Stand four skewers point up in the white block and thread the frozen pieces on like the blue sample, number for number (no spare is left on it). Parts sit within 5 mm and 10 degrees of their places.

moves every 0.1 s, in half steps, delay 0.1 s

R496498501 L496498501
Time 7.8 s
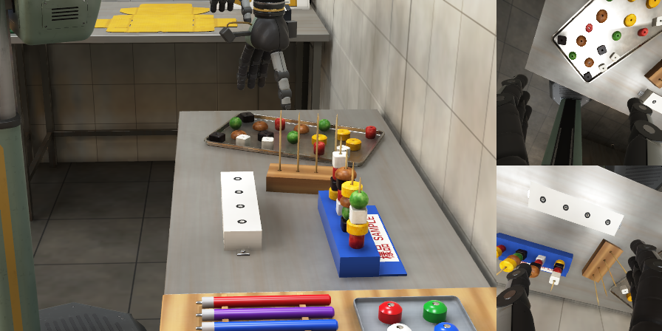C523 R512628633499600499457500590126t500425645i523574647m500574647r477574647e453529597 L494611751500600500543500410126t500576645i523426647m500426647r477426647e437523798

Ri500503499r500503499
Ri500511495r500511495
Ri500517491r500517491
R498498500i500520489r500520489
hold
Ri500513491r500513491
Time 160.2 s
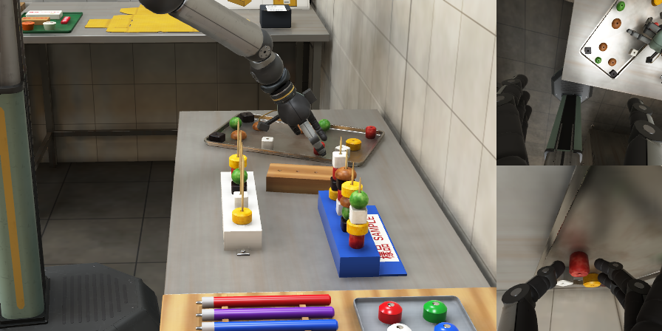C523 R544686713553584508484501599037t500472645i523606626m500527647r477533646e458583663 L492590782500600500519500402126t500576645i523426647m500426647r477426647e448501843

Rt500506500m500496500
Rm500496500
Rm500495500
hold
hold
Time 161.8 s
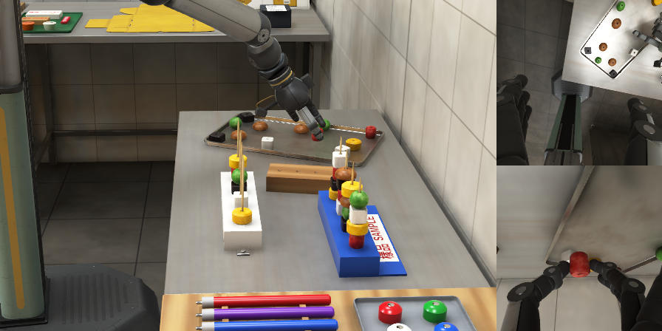C523 R541672707553584508484501599023t500480644i523606626m500520647r477533646e453575654 L492590782500600500519500402126t500576645i523426647m500426647r477426647e448501843

R457448419
R455454413
R455458413500498498500
R455458413
R455460415
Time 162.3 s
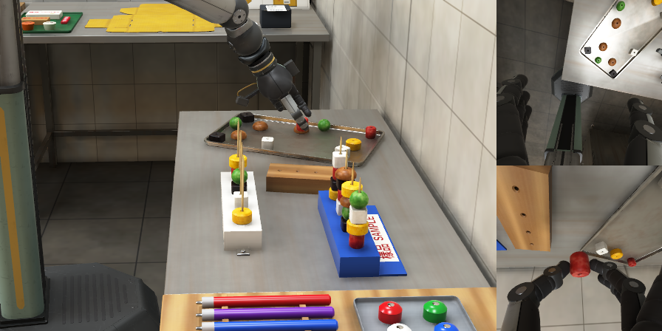C523 R531661685554584508483501599023t500480644i523606626m500520647r477533646e439565642 L492590782500600500519500402126t500576645i523426647m500426647r477426647e448501843

R454458411
R455458413500498500500
R456458411
R455460413
R453458413500498498500e437464487
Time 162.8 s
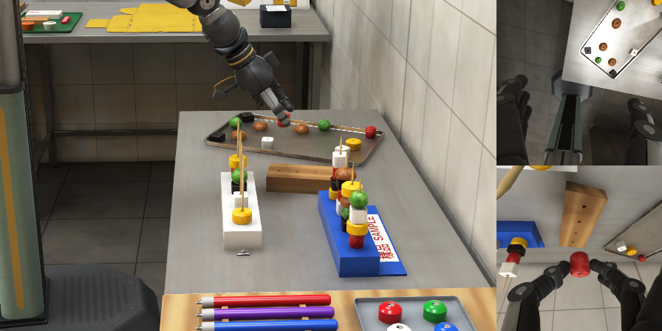C523 R519650661554584509482501598023t500480644i523606626m500520647r477533646e420552634 L492590782500600500519500402126t500576645i523426647m500426647r477426647e448501843

R453460413
R454458411
R454462411
R454466411
R455474413500498500500
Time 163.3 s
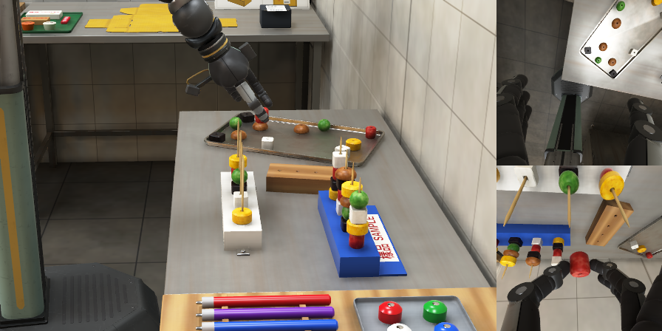C523 R506639634554583510481500598023t500480644i523606626m500520647r477533646e401540632 L492590782500600500519500402126t500576645i523426647m500426647r477426647e448501843

R459484418
R465498433
R475514458
R485518478
R495510493
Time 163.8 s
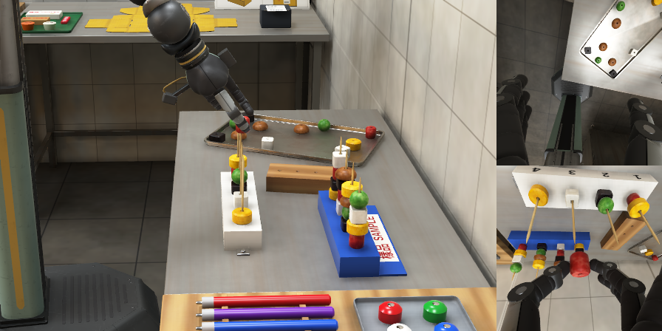C523 R498640619554583511481500598023t500480644i523606626m500520647r477533646e397537632 L492590782500600500519500402126t500576645i523426647m500426647r477426647e448501843

hold
hold
hold
R498504502502500500500
R500512500506502503500
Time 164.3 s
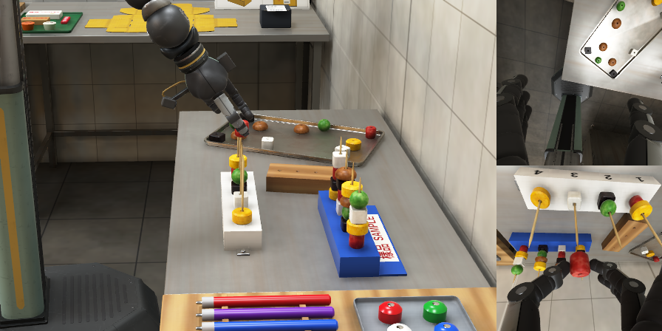C523 R498640618554583511481500598023t500480644i523606626m500520647r477533646e398538632 L492590782500600500519500402126t500576645i523426647m500426647r477426647e448501843

R500514500
R500510502
R498510502
R498510502
R496512501
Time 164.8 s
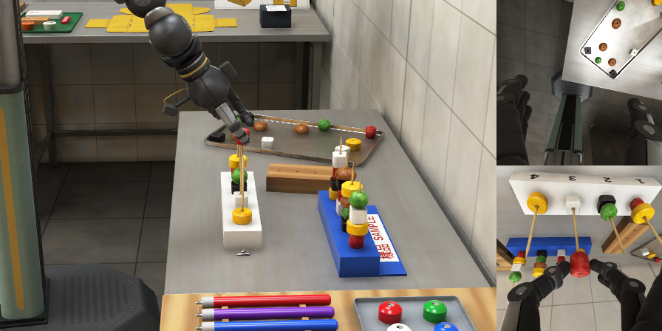C523 R499645618553584512482497598023t500480644i523606626m500520647r477533646e400540632 L492590782500600500519500402126t500576645i523426647m500426647r477426647e448501843

R496516499
R496528497
R494542497
R496546497
R496546499
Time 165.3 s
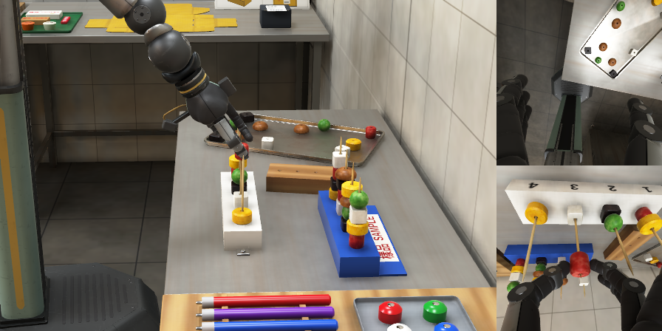C523 R498653617553584512481497598023t500480644i523606626m500520647r477533646e404542632 L492590782500600500519500402126t500576645i523426647m500426647r477426647e448501843

R498548502
R497548504
R498546502
R498544502
R498532502
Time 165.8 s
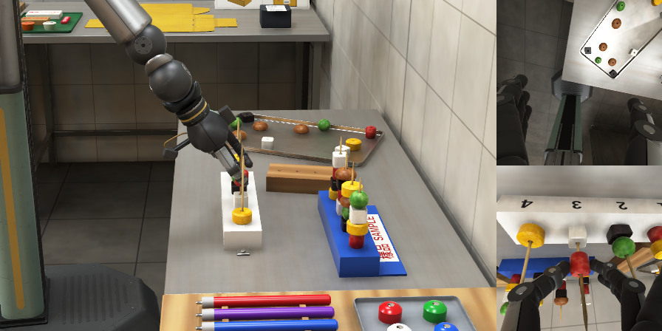C523 R498667617553584512482497598023t500480644i523606626m500520647r477533646e411548632 L492590782500600500519500402126t500576645i523426647m500426647r477426647e448501843

R498514502
R496504501
hold
hold
hold
Rt500493500m500504500
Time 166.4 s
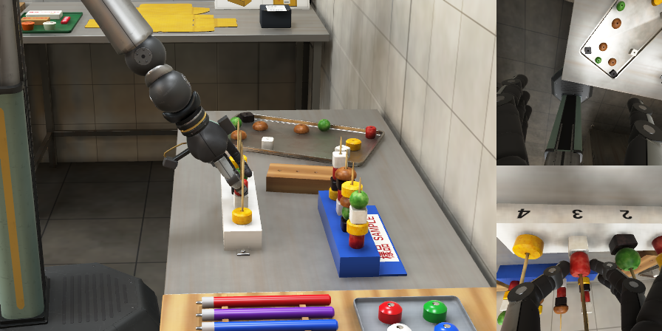C523 R498670617553584512482498598023t500480644i523606626m500520647r477533646e414551632 L492590782500600500519500402126t500576645i523426647m500426647r477426647e448501843

Rt500494500m500503499
Rt500494500
Rt500493500m500504500
Rt500493501m500506501
Rm500506501
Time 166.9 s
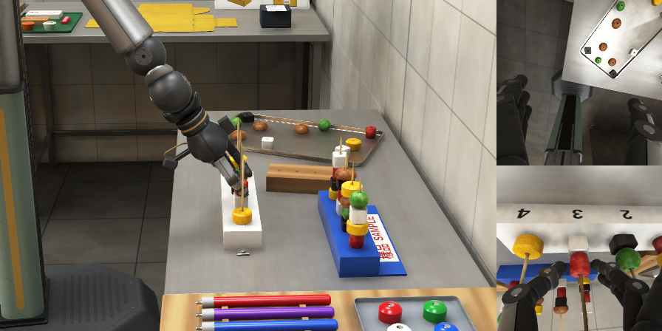C523 R498670617553584512482497598034t500472644i523606626m500524646r477533646e414551632 L492590782500600500519500402126t500576645i523426647m500426647r477426647e448501843

Rm500505501
Rm500504500
hold
Rt500499500
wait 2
R486476500
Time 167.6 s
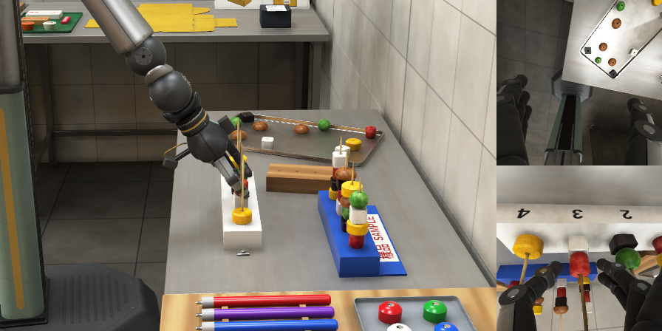C523 R498670617553584512482497598045t500468645i523606626m500531647r477533646e414551632 L492590782500600500519500402126t500576645i523426647m500426647r477426647e448501843

R472450496500498500500e458474494
R469424494500496500500
R472408496502494500500
R481404504500492500500
R492414515500490500500
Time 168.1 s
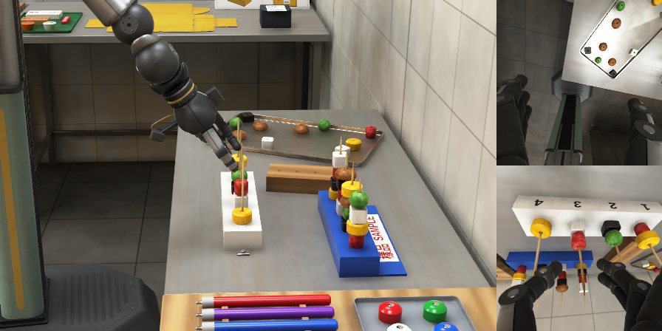C523 R492653616553584514479497598046t500468645i523606626m500531647r477533646e402543632 L492590782500600500519500402126t500576645i523426647m500426647r477426647e448502843

R497432540502488500500
R495452566502486500500
R492470588500482500500e479486503
R490484602500480500500e488494502
R490494606502480502500e498498500
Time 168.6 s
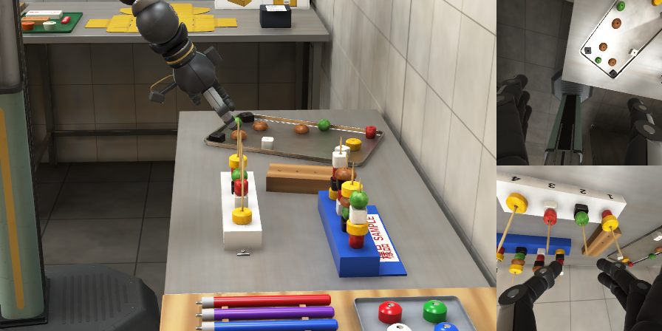C523 R491640632550584521466497594046t500468645i523606626m500531647r477533646e393534633 L492590782500600500519500402126t500576645i523426647m500426647r477426647e448502843

R490498604502480502500
R492498604502478500500
R490500604502476500500
R490498606500476500500
R492496606500476500500
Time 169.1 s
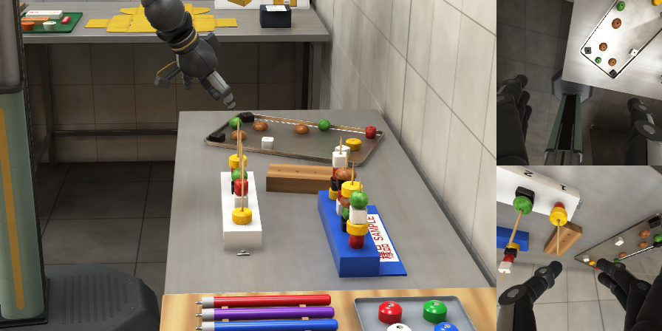C523 R488639660544584532447496585046t500468645i523606626m500531647r477533646e394534633 L492590782500600500519500402126t500576645i523426647m500426647r477426647e448501843

R492498606502476502500
R492502604502478502500e531526494
R492510604502478500500
R490518600502478500500
R491530598502478500500
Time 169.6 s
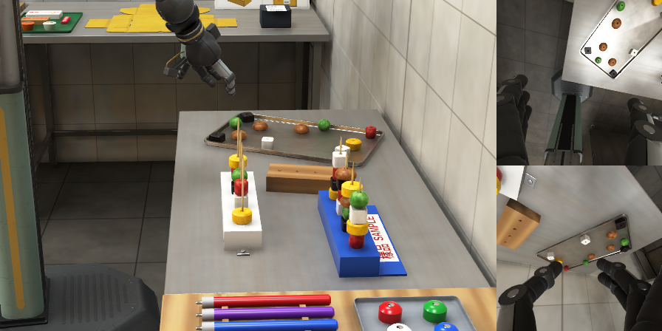C523 R486642691534584542429494570046t500468645i523606626m500531647r477533646e404540632 L492590782500600500519500402126t500576645i523426647m500426647r477426647e448501843

R491542596500478500500
R492554592500480500500
R492560586500482500500
R493564582500484502500
R493564582502484500500
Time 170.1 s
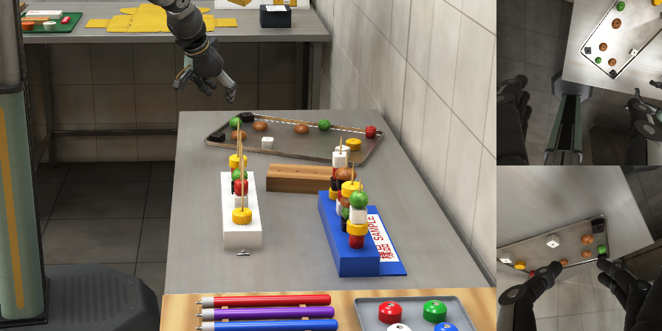C523 R484655713526584547418494557046t500468645i523606626m500531647r477533646e419551633 L492590782500600500519500402126t500576645i523426647m500426647r477426647e448501843

R493564578502488500500
R492562572500492500500
R492556557498494500500
R495544538
R495524520
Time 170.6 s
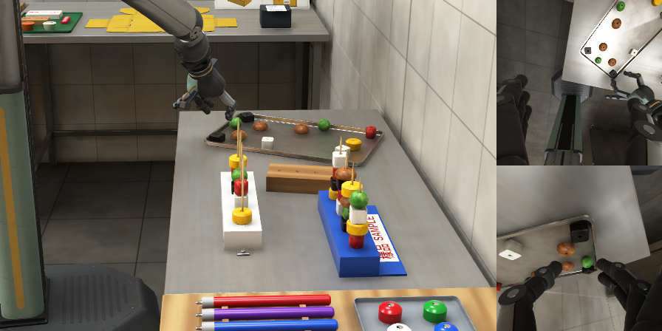C523 R483673732521584549413493549046t500468645i523606626m500531647r477533646e435571642 L492590782500600500519500402126t500576645i523426647m500426647r477426647e448501843

hold
R498498502
R498498502
R498502502
R498522502
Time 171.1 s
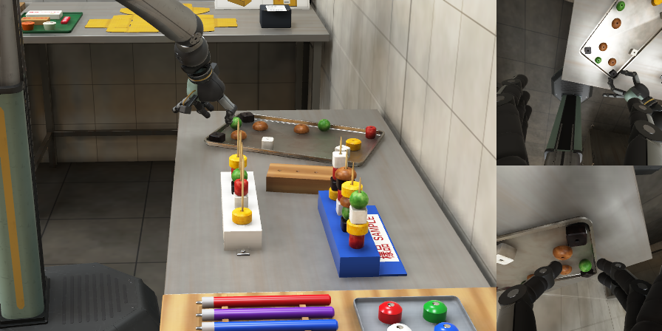C523 R483674733521584549413493549046t500468645i523606626m500531647r477533646e436572642 L492590782500600500519500402126t500576645i523426647m500426647r477426647e448501842

R496544501
R496546501e514522514
R498538502
R502520498
R505506497
